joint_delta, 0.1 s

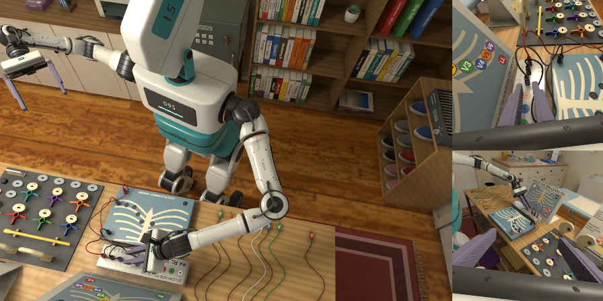R joints 139 115 -100 98 -42 100 -54, 309 -431 353, 42 79 -44, 88 -47 0, 128. L joints 72 45 -87 90 -80 34 -30, 587 77 89, 36 -67 -65, -88 -47 -1, 20. Torso joints 318. Base. Camera 639 459 1145, -48 -24 -84, -47 88 2

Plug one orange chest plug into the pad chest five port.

L521538512538511527509500 B500500500
